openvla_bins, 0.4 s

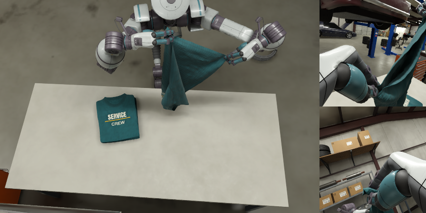R 43 -318 1232, 89 -25 37, 44 36 -82, 0, tips 20 46 153, 30 65 155, 5 61 155. L 354 -251 1449, -70 21 68, 37 -70 61, 0, tips 20 -49 153, 30 -60 154, 7 -58 153. Base. Camera 2638, -3 -42 -91

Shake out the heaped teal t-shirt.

103 147 139 116 135 179 0 128 128 128 128 128 128 128 128 128 137 135 87 97 132 96 0 128 128 128 128 128 128 128 128 128 128 128 128
